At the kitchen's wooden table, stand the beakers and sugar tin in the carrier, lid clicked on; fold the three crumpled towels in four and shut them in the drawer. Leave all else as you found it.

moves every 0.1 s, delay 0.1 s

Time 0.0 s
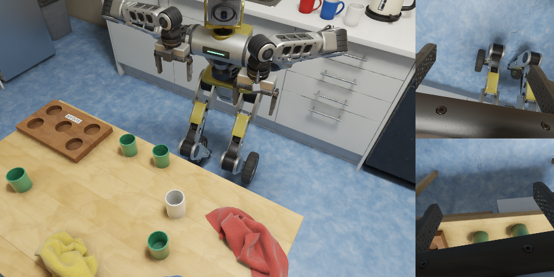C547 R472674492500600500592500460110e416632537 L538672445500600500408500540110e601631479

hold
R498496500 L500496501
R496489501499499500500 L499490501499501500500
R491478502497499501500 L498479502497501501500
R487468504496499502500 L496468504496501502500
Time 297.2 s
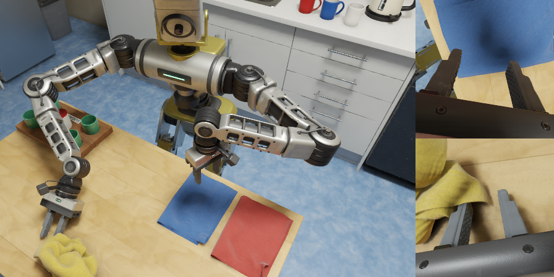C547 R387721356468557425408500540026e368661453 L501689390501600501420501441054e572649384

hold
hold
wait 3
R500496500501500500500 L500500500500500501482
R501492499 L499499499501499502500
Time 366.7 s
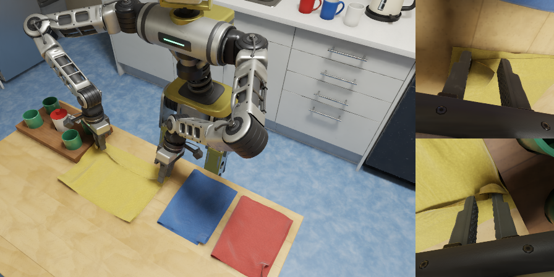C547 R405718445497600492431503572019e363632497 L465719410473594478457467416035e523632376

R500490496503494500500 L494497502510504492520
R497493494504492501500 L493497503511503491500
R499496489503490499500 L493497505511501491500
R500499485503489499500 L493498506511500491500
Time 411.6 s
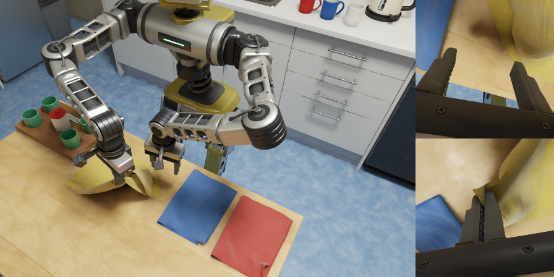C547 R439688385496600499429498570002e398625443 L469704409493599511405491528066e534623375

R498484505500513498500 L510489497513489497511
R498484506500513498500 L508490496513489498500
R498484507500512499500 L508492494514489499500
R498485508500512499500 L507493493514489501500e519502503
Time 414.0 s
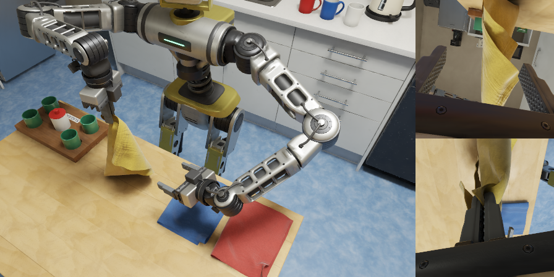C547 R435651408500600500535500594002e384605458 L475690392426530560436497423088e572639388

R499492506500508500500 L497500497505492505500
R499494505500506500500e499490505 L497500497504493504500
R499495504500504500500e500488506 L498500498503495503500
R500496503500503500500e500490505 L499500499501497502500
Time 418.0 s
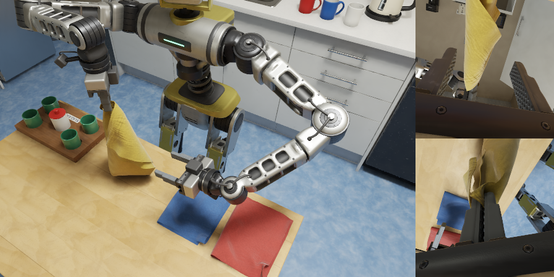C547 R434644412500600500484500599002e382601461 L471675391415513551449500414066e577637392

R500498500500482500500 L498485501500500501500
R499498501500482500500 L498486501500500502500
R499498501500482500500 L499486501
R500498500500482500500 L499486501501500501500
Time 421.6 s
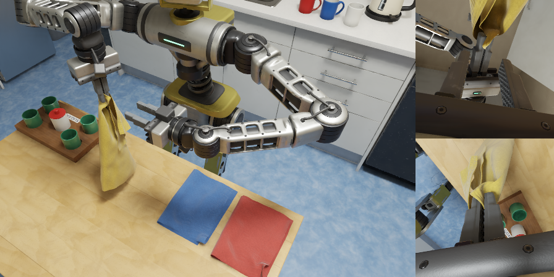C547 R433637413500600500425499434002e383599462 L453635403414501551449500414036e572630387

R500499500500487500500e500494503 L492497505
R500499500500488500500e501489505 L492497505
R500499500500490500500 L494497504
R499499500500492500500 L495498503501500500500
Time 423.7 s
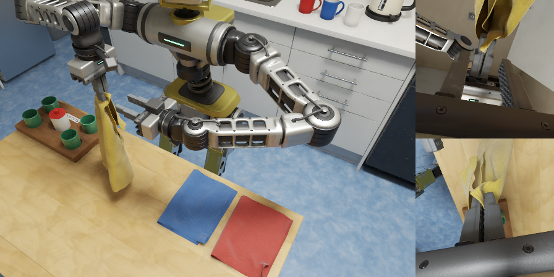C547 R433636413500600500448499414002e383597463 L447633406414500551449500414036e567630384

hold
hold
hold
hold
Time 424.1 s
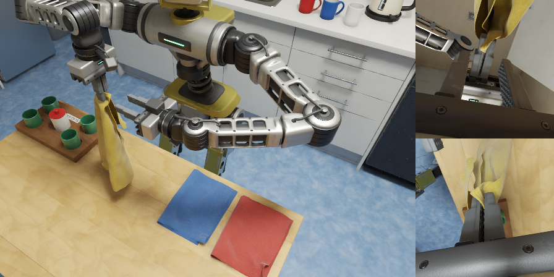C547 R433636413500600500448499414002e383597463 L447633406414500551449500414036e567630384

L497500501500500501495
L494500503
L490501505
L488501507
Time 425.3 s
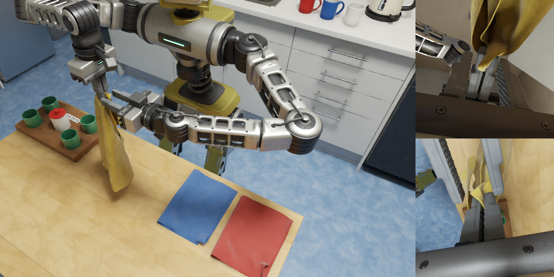C547 R433636413500600500448499414002e383597463 L436634413414500551449500414031e555633380

L500500500
hold
L500500500500500500489
L500500500
L500500499500500500475
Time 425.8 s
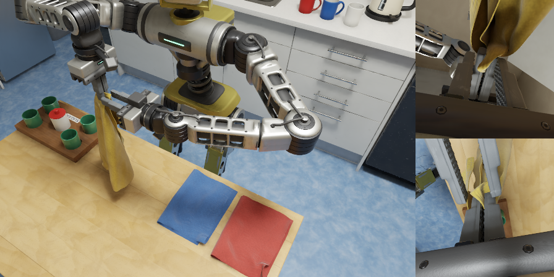C547 R433636413500600500448499414002e383597463 L436634413414500551449500414020e555633380

hold
L500500500
hold
hold
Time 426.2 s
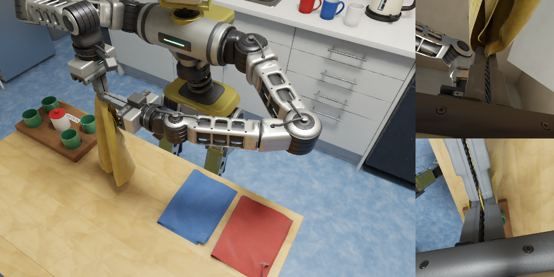C547 R433636414500600500448500414002e383597463 L436634412414500551449500414002e555633379

hold
hold
hold
hold
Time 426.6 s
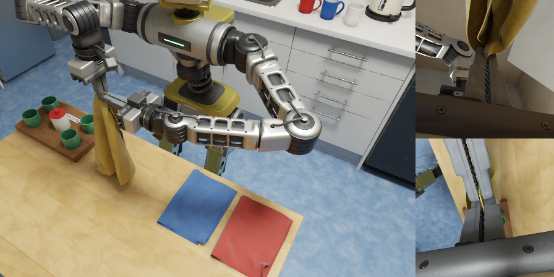C547 R433636413500600500448500414002e383597463 L436634412414500551449500414002e555633379

hold
hold
hold
hold
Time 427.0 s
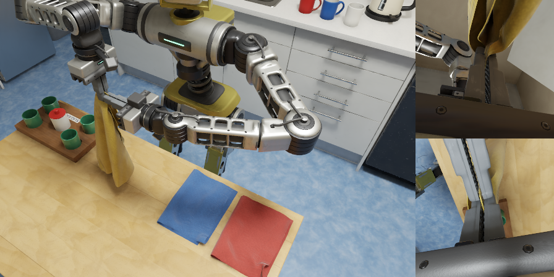C547 R433636414500600500448500414002e383597463 L436634412414500551449500414002e555633379

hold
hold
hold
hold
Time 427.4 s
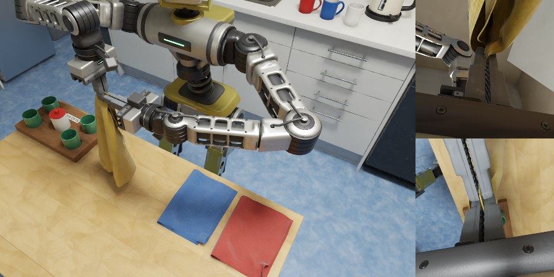C547 R433636414500600500448500414002e383597463 L436634412414500551449500414002e555633379

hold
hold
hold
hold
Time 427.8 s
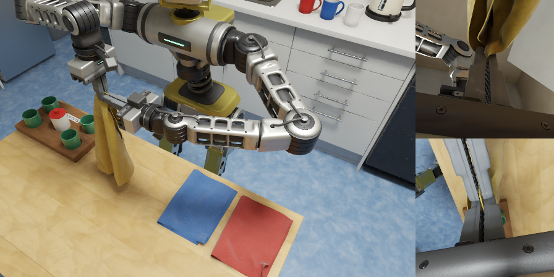C547 R433636414500600500448500414002e383597463 L436634412414500551449500414002e555633379

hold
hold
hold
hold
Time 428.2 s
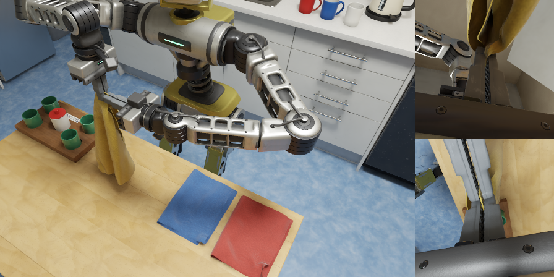C547 R433636414500600500448500414002e383597463 L436634412414500551449500414002e555633379

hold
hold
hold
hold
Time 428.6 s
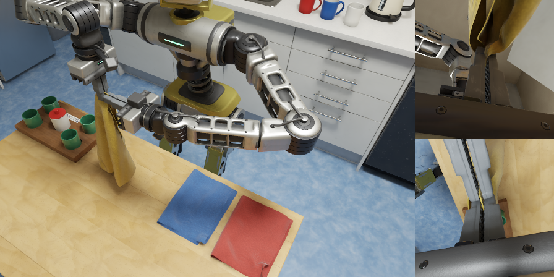C547 R433636414500600500448500414002e383597463 L436634412414500551449500414002e555633379

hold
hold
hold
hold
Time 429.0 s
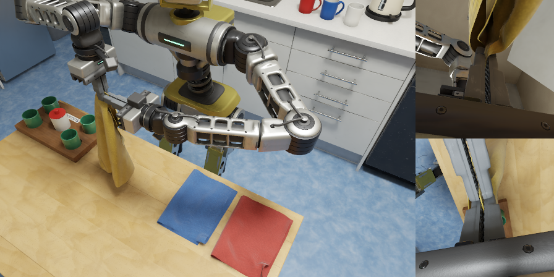C547 R433636414500600500448500414002e383597463 L436634412414500551449500414002e555633379

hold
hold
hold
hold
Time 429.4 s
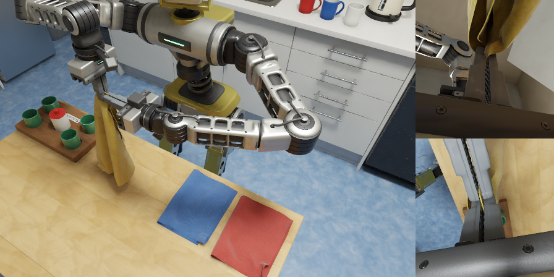C547 R433636414500600500448500414002e383597463 L436634412414500551449500414002e555633379

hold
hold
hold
R500500500500500500511
hold
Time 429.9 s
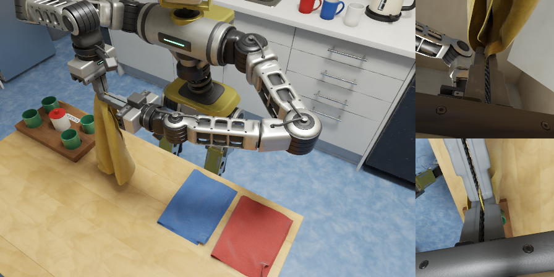C547 R433636414500600500448500414002e383597463 L436634412414500551449500414002e555633379

hold
hold
hold
hold
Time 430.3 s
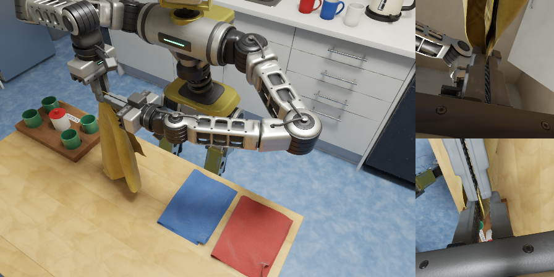C547 R433636413500600500448500414013e383597463 L436634412414500551449500414002e555633379

hold
hold
hold
hold
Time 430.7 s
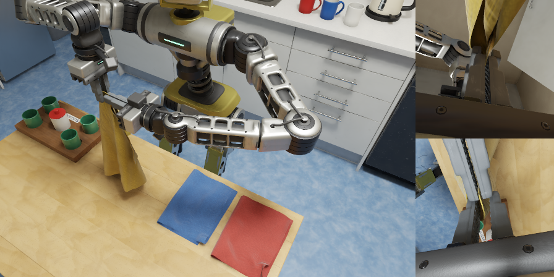C547 R433636414500600500448500414013e383597463 L436634412414500551449500414002e555633379

hold
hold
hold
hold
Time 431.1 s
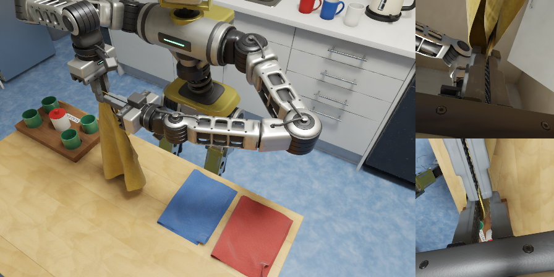C547 R433636414500600500448500414013e383597463 L436634412414500551449500414002e555633379

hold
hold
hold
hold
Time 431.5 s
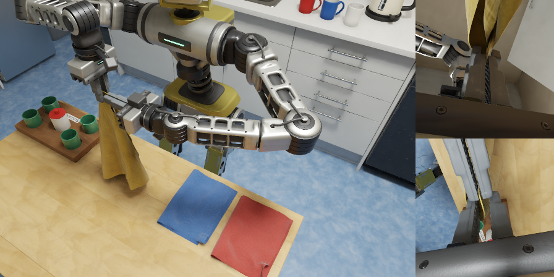C547 R433636414500600500448500414013e383597463 L436634412414500551449500414002e555633379

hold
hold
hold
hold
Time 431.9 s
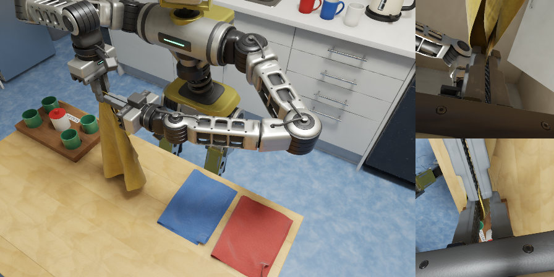C547 R433636414500600500448500414013e383597463 L436634412414500551449500414002e555633379

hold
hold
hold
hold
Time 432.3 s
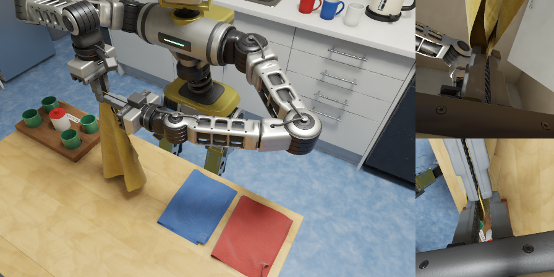C547 R433636414500600500448500414013e383597463 L436634412414500551449500414002e555633379

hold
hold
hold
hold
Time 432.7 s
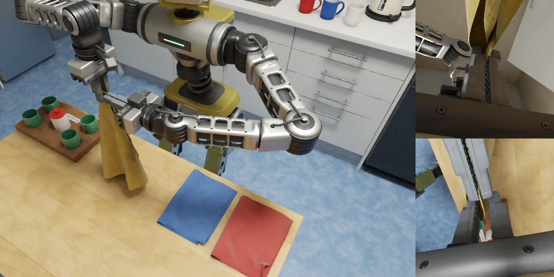C547 R433636414500600500448500414013e383597463 L436634412414500551449500414002e555633379

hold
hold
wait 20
R499495500500500500503 L501499499
R498490501500500499500 L502497498499500499500
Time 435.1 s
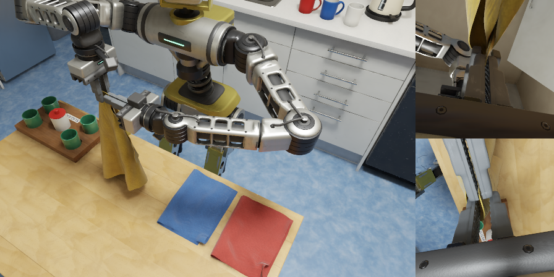C547 R433635413500600500448500414017e383597463 L436634412414500551449500414002e555632380

R497485502499499498500 L504496498499500498500
R494482503498499497528 L504495498499500498500
R492482505497500495500 L505493496498500497500e505480500
R490485507496500492500e486500519 L506491495497500495500e506476502
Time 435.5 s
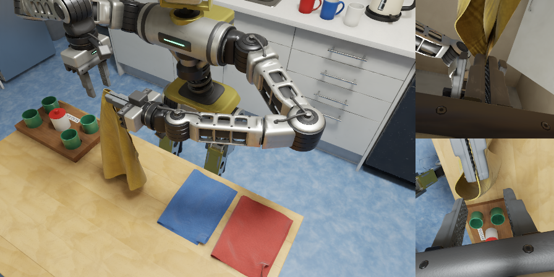C547 R431629415504600498449500414044e382596465 L437632411414503551449500414002e556630380

R487489509494500489500e479506525 L507490495497500494500e507478503
R485493510492500487500 L508490496496500494500e507477504
R483497511492500485500 L508490495496499494500
R482498511492500485500 L507489495497500494500
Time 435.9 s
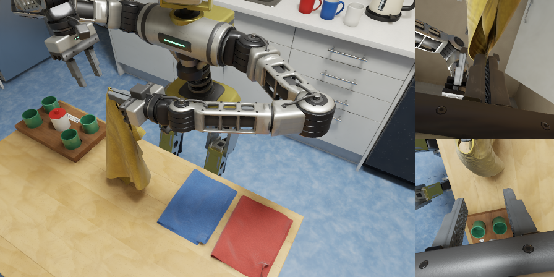C547 R425625419521597487449500414044e374599475 L441628409415513550449500414002e559619381

R482499511492499485500 L507489495497500495500
R482500511492499485516 L506490495497500495500
R484501511492500485500 L505491496497500494500
R486504509492500485500e490519537 L504492497496500494500
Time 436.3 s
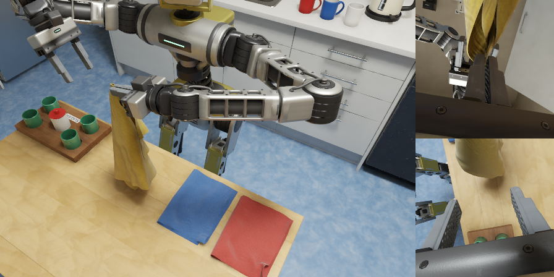C547 R418624424542587475449500414060e365610491 L444623407416522550449500414002e562612383

R489510507492500485500 L504492497496500494500
R491514506492500485500 L504493497497500494500
R493517505492500485500 L504494498497500494500
R495518504492500485500 L503493498496500494500
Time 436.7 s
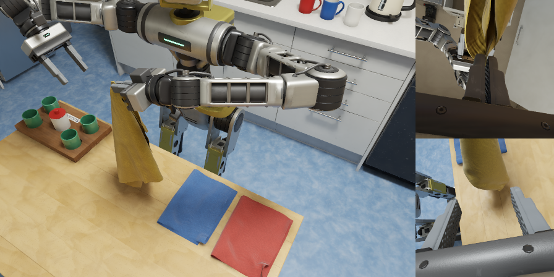C547 R413629427560572465449500414060e362619507 L445620405419532548449500414002e562604384

R496519504491500485500 L503492497496500494500
R495519504491500485500 L504492497497500494500
R494519504492500485500 L504493497497500494500
R494518504492500485500 L503493498496500494500
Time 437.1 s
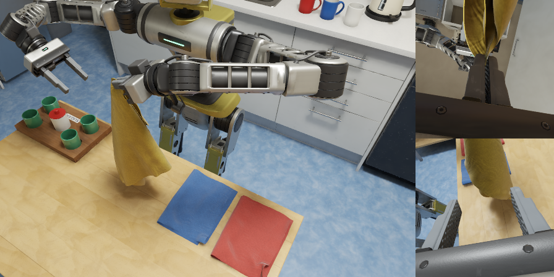C547 R411638429576548456449500414060e364627524 L447616404423544546449500414002e561597387

R494518504492500485500 L503493498496500494500
R494518504492500486500 L504493497497500495500
R495516504492500487500 L504493498497500495500
R495514504493500487500 L503494498497500495500
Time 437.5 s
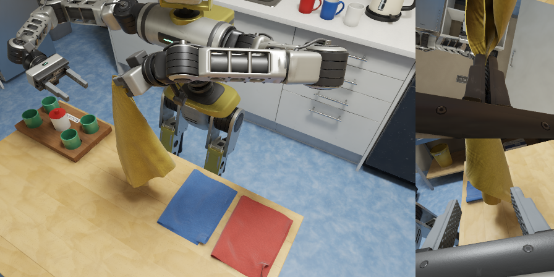C547 R408645431583528451449500414060e366629529 L449614403426551544449500414002e560594388

R495512503494500489500 L502495499498500496500
R496510502495500492500 L501496498498500497500
R498508502497500495500 L501497498
R499505502498500497500 L501498500499500499500
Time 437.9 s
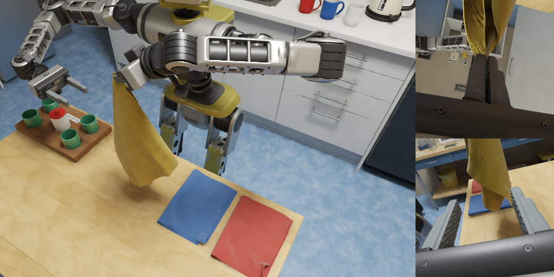C547 R406650432585511449449500414060e366632530 L449611402429557542449499414002e559590389

R499502501 L501499500
hold
hold
hold
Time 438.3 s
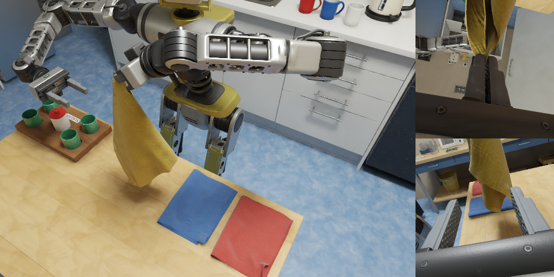C547 R406651432586509449449500414060e367633531 L450611402430557542449499414002e559590389

hold
hold
hold
hold
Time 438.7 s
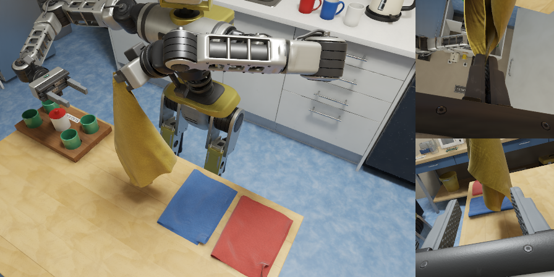C547 R406651432586509449449500414060e367633531 L450611402429557542449499414002e559590389

hold
hold
hold
hold
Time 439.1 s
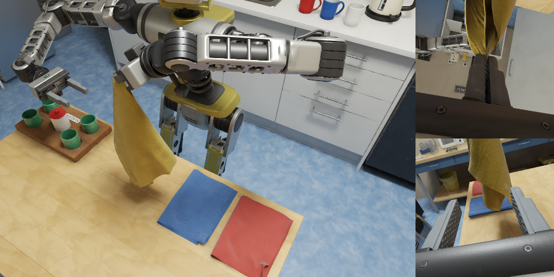C547 R406651432586509449449500414060e367633531 L450611402429557542449499414002e559590389

hold
hold
hold
hold
hold
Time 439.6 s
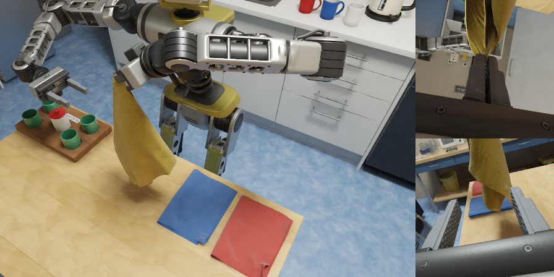C547 R406651432586509449449500414060e367633531 L450611402429557542449499414002e559590389

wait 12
L500499500500499500500
L500499500500498499500
L499500500500496499500
L499500500500495499500
L499500499500493499500
